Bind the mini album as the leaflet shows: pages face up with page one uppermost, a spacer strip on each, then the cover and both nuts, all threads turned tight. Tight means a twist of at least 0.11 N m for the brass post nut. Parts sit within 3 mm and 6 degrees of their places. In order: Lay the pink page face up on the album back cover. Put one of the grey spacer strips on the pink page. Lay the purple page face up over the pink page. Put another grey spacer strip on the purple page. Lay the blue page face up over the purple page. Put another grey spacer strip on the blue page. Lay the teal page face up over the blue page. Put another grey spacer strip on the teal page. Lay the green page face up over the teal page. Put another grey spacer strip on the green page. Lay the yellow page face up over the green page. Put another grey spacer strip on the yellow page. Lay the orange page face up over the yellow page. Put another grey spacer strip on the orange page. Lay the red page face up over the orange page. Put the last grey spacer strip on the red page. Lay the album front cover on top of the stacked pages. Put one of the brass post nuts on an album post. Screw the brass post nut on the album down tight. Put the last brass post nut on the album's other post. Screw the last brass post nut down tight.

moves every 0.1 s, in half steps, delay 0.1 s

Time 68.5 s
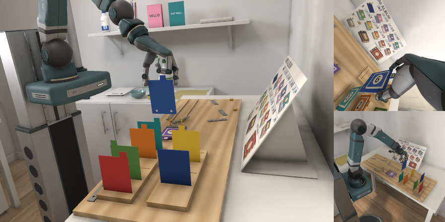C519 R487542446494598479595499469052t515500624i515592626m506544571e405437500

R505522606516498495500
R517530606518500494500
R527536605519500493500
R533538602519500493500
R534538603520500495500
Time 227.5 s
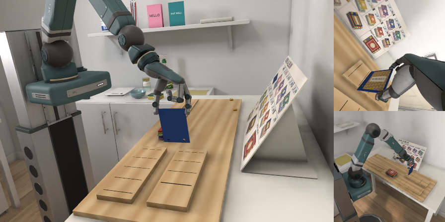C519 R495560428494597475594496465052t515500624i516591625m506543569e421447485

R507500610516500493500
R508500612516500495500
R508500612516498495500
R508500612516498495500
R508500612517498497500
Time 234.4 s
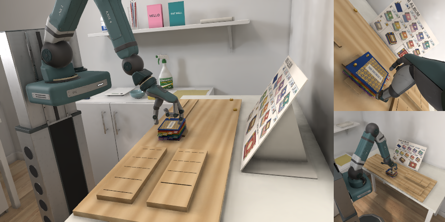C519 R491584471497600491596501473045t515504623i515585620m506543574e433450493

R563488551502486499500t501510485i502490491
R577504563503482501500t501512489i501490496
R582512568503484501500t501512494i501494499
R581514570503484498500t501510498i501495500
R582512572503486498500i500499500
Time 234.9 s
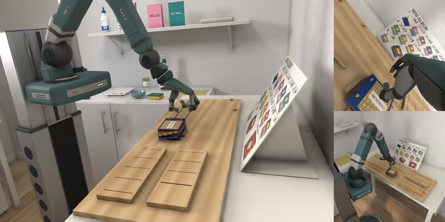C519 R508583485498600493599501485020t516522607i517570608m506543574e437452499

R581512570503486498500t500498499i500498499m500500499
R581514570503488498500t500498500i500497500m500501500
R581514570503488498500t500501500
R580514571503488498500t500503500m500500501
R580512571503490498500t500504500
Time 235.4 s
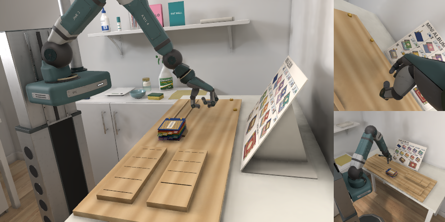C519 R529586502499600495600501497016t517525607i517567608m506544574e448461506

R581512570503490498500t500501499i500497499m500500499
R581514570503490498500t500499500i500499500m500500499
R581514570503492498500t500500499i500498500
R580514569503492498500t500500501i500501500m500500501
R579512567503494498500
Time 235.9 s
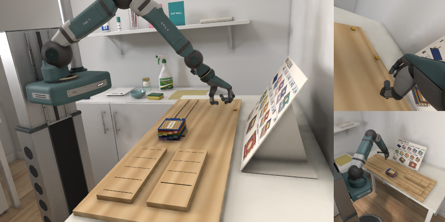C519 R550590520499600498600501505013t517526606i517565608m506544573e458473514

R578512565503494498500t501502501
R570516559502494499500
R547526540502496499500
R524530521t499497499i499503500
R507518508
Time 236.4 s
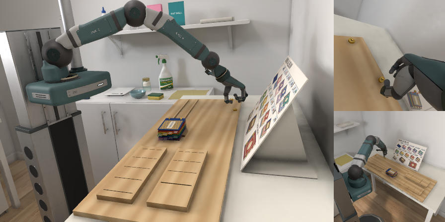C519 R567596534499600499599501510013t518527607i517567608m506544574e467492521

hold
Ri500501500
hold
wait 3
R497514499
R495528499
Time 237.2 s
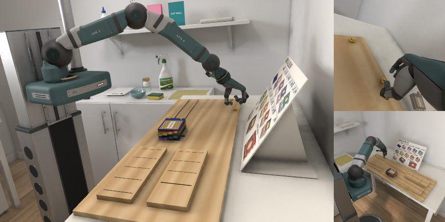C519 R567596534500600500599500510017t517525606i517569608m506544574e467492521

R495534499
R497528499
R499516498
R499508498
hold
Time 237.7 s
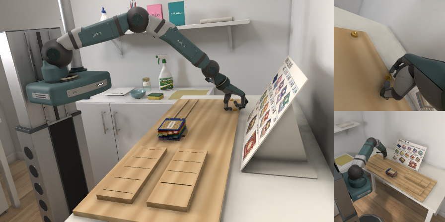C519 R566603534500600500599500510017t517525606i517569608m506544574e468496521

hold
Rt501504500i501495500
hold
Rt501504500i501495500
Ri500495500
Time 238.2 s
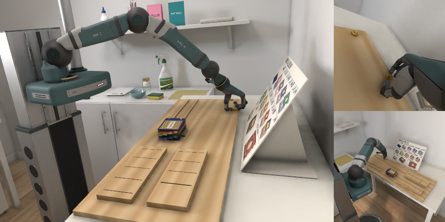C519 R566603534500600500599500510011t517528606i518565608m506544574e469496521

Rt500502500i500495500
Rt500502500i500495500
Rt500503500i501495500
Rt500499500i500499499
Rt500502499i500498498m500500498
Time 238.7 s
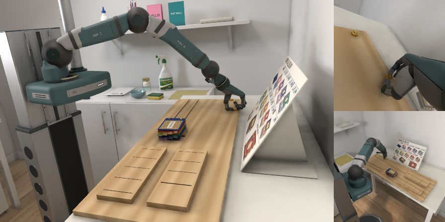C519 R566603534500600500599500510006t518531607i518560609m506544574e469496521

Rt501504498i501496497m500500497
Rm500500497
Rt500504498i501494498m500500497
Rm500500497
Rm500500497
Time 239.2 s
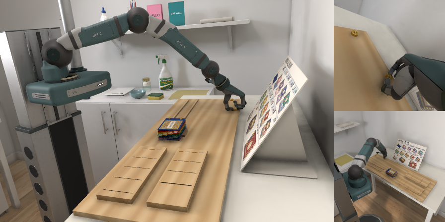C519 R566603534500600500599500510005t518532606i518560608m506544570e469496521

R500500500m500500497
hold
R500492500m500500497
R499484498
R489472493500502500500m500500497
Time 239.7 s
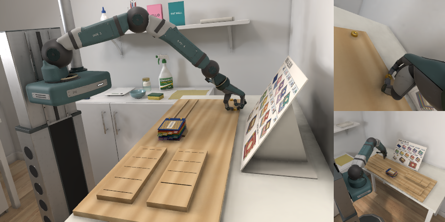C519 R566602534500600500599500510005t518532606i518560608m506544566e468496521

R475464482
R448466463500506500500
R423474446500508500500m500501499
R409478438500510500500
R406480435499510503500
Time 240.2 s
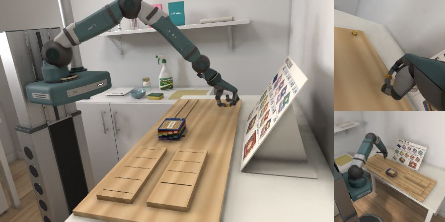C519 R554595525501600500600499506005t518532606i518560608m506544563e463482518

R406480435499510503500
R406482432499512503500
R405482431501514502500
R405480431501514502500
R405480431498514501500
